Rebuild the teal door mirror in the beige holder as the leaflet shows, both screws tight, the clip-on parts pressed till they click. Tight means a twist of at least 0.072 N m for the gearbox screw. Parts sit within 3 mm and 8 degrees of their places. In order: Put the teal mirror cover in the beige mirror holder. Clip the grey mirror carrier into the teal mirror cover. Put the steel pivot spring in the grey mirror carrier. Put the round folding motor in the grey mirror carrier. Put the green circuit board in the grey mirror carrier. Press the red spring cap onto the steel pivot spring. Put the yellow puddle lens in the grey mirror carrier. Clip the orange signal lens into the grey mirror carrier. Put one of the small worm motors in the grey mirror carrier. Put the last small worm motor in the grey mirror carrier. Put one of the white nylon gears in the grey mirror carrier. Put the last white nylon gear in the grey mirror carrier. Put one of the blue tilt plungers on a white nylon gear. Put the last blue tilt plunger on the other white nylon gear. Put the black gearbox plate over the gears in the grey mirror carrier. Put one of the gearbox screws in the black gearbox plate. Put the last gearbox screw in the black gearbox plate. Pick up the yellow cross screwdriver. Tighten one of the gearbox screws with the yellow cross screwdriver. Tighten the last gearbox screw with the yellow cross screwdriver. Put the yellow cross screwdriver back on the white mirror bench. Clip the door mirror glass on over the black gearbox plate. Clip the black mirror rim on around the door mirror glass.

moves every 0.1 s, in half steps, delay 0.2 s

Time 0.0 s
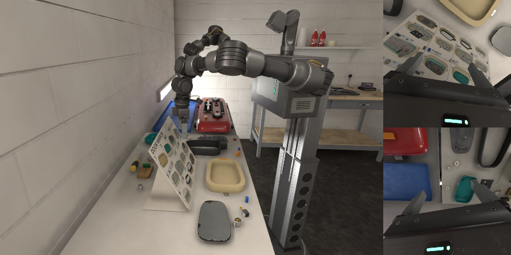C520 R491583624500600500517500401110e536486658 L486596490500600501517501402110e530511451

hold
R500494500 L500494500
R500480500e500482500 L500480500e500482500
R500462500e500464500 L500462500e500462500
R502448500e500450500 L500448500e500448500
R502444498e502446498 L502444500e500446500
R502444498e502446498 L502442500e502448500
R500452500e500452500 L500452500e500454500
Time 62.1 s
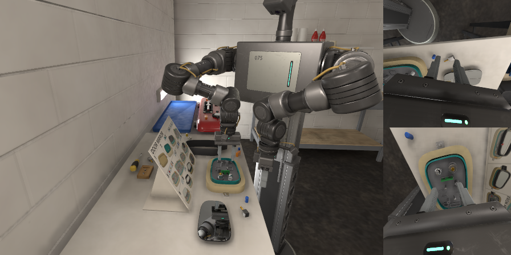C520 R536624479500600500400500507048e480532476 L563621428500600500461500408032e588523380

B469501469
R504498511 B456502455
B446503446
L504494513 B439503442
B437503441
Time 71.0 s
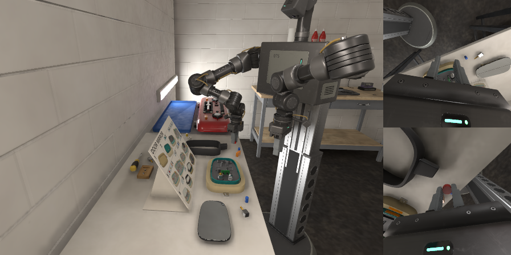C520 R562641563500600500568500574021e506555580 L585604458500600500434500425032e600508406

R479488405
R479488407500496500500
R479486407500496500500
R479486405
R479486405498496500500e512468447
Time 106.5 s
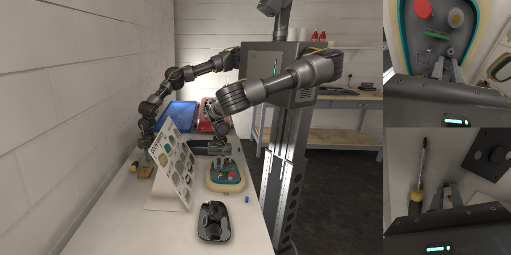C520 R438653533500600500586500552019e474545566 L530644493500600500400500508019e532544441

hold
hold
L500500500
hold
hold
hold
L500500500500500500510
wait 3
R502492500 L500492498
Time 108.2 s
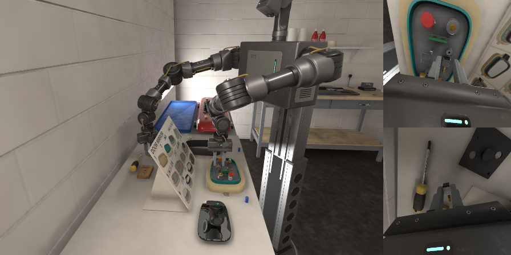C520 R438642533500600500586500552019e471536571 L530636489500600500400500508029e532538435

R509354496 L496466357e564450376
R518356493500502498500 L496468357e573452383
R530362491500506498500 L497470363e576458396
R546364484500508498500e511406516 L497472375e575460416
R565374478502510498500e515408507 L498478404
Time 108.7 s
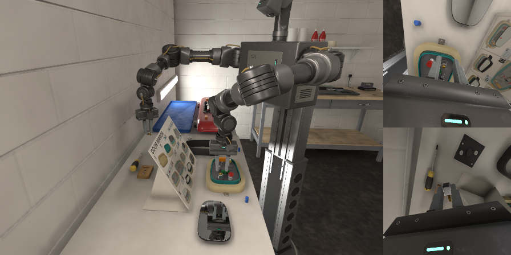C520 R439609532499600500586501551019e469513579 L529626457500600500400500508029e544525407

R585396469502514498500e521404498 L500484435
R607428463500518498500e518428489 L500492469
R624462458500520498500e512456482
R630494455500522498500e504490468
R633518453500522498500e499508451
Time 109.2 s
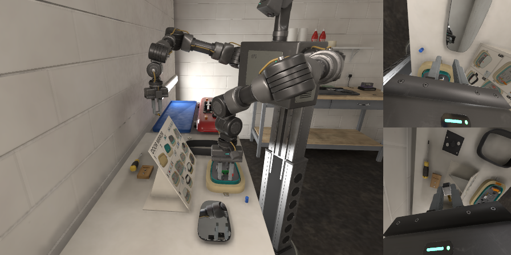C520 R456582526499600500591501543019e473492581 L528621436500600500400500508029e557519393

R633536452500522498500e498522436 L500502500
R631546451500522498500e500526421
R629552453500522498500
R629554453498520498500
R626554454498520498500
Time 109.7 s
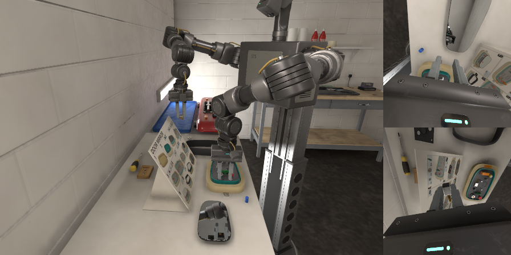C520 R486586515499600501597501526019e473493569 L528621436500600500400500508029e557519393

R626556456500520498500
R622558458500520500500
R620566457500520500500
R616576458498518500500
R605588462498518500500e558582397
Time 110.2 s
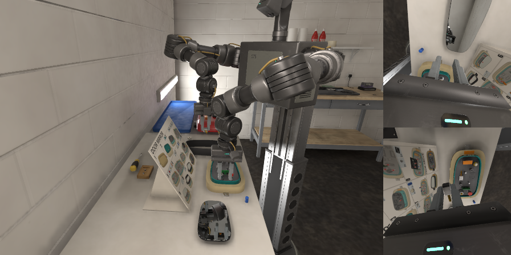C520 R516599505500600501600500509019e478504543 L528621436500600500400500508029e557519393

R591602468498516500500
R574612475500512500500
R552622483500508500500e545626468
R532618490e532616490
R515596497e520588504
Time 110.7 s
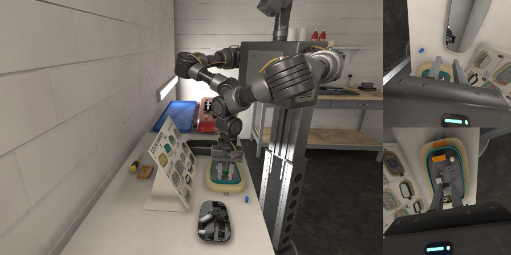C520 R540621496500600501600500495019e491525520 L528621436500600500400500508029e557519393

R504562501e511550506
R502532502
hold
R500500500500502500500
hold
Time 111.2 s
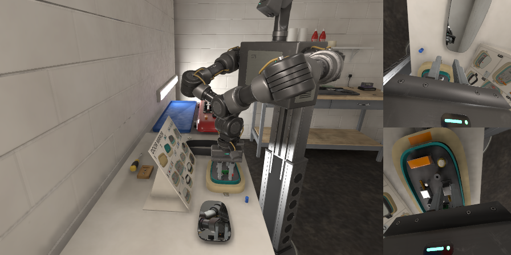C520 R545641495500600501600500493019e497544519 L528621436500600500400500508029e557519393

hold
hold
R500502500
R500506498
R500510498
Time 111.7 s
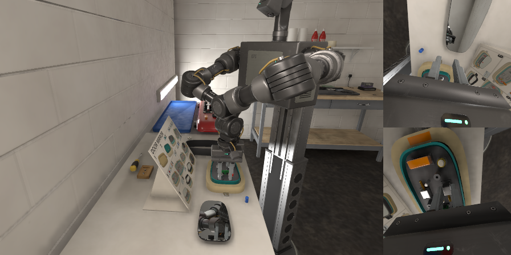C520 R545641495500600501600500492019e497544519 L528621436500600500400500508029e557519393

R500512500
R500512500e501520508
R500508500
R500504500
hold
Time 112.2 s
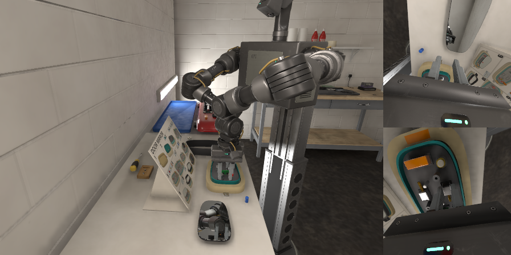C520 R545644494500600501600500493019e497546519 L528621436500600500400500508029e557519393

hold
R500502502500500500510
hold
hold
R500500500
R500494500
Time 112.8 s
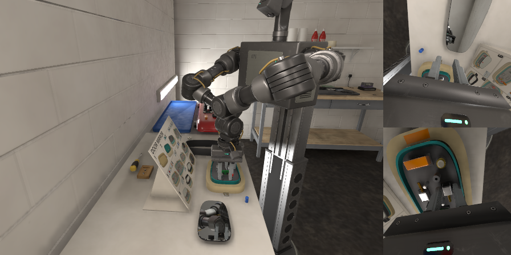C520 R545644494500600500600500493029e497548520 L528621436500600500400500508029e557519393

R500472502500502500500
R494448509500504500500
R483428527500508500500
R467426549500516500500
R447450578500524500500
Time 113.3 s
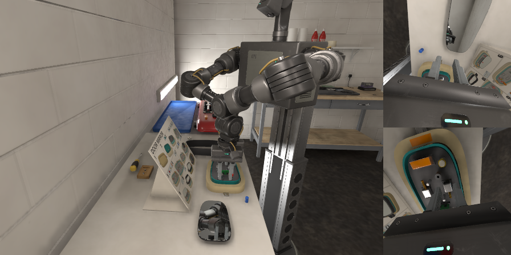C520 R544638495500600500600500491029e496545520 L528621436500600500400500508029e557519393

R431482599500532500514e429478595
R420510615500536500500
R417520619500538500500
R417522619502538500500
R419518619500538500500
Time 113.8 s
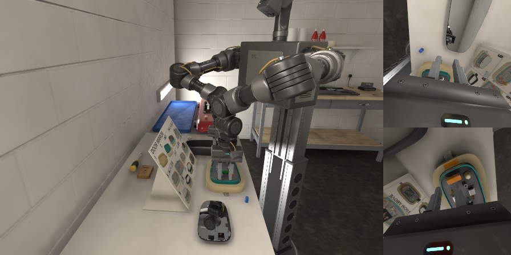C520 R530631516500600500595500468029e482537537 L528621436500600500400500508029e557519393

R419516619500536500500
R419514619500536500500e479486681
R419512617500536500500
R417510617500538500500
R419510617500538500500
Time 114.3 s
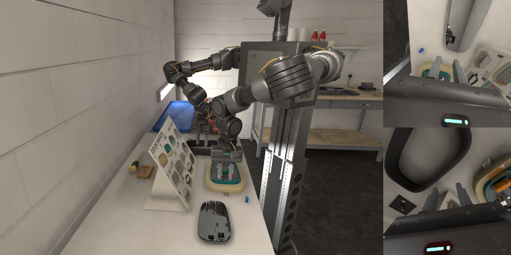C520 R510635544500600500581500441043e471538578 L528621436500600500400500508029e557519393

R419510617502538500500
R419508617500538500500e549474641
R417508617500538500500e552472624
R417508617500536500500e555476610
R417510617500536500500e554484591
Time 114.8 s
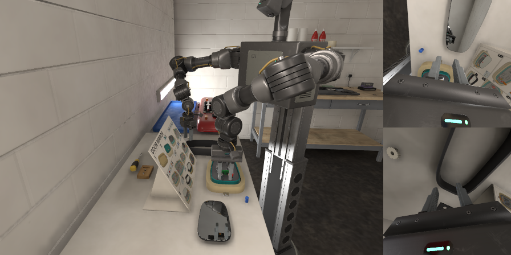C520 R490637572501600500558500419043e478533618 L528621436500600500400500508029e557519393

R417510617500538502500e549486574
R417510619502538502500e542488559
R419512617502538502500e533492543
R417516617500538500500e522500526
R420522611500536500500e512506512
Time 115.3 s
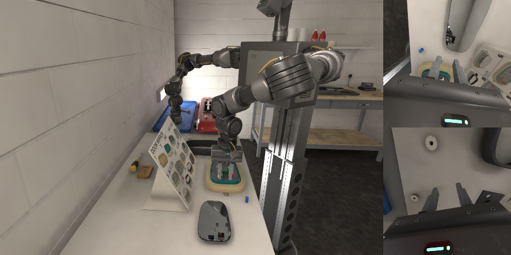C520 R470640601500600500530500405043e490528640 L528621436500600500400500508029e557519393

R428530605500532500500e500518498
R448536574502524502500e494522489
R467536547502516502500
R486524520
hold
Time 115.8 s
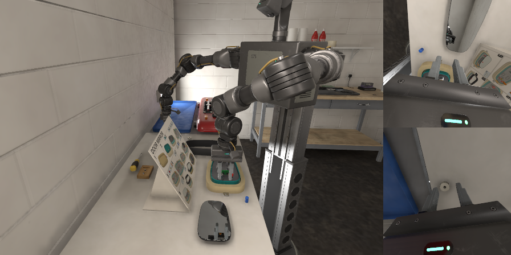C520 R454647624500600500505500400043e492530642 L528621436500600500400500508029e557519393

hold
hold
hold
R500510498
R501518496
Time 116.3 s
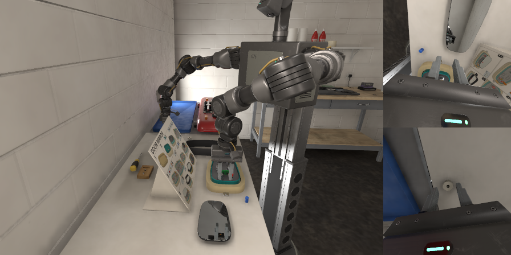C520 R453649626500600500503500400043e491532641 L528621436500600500400500508029e557519393

R501522496
R500516498
R500510498
R500506500
R500502500
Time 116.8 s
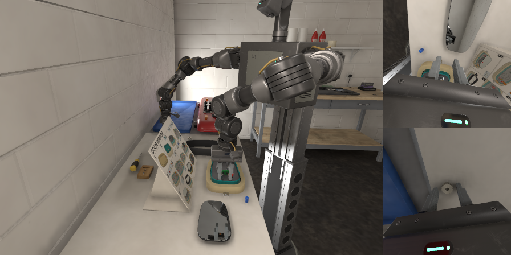C520 R453652625500600500503500400043e490535639 L528621436500600500400500508029e557519393

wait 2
R500500500500500500460
R500500500500500500460
R500500500500500500460
R500500500500500500460
hold
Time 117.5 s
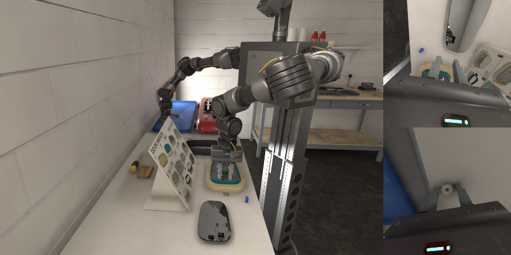C520 R453653625500600500503500400040e490535639 L528621436500600500400500508029e557519393

hold
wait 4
R508480491500494500500
R516460479500482500500
R534446447500460500500
R553446422500438500500
